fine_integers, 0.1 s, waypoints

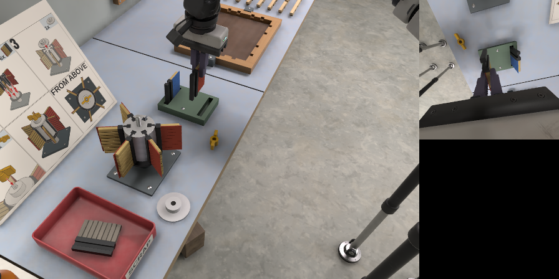R 727 161 155, 4 -3 -100, 99 13 3, 8. Camera 373 729 654, 32 -59 -74, -85 -52 4
72710,16080,15541,20415,23232,15,751

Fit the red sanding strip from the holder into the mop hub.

72969,18449,18273,20712,23595,-66,14
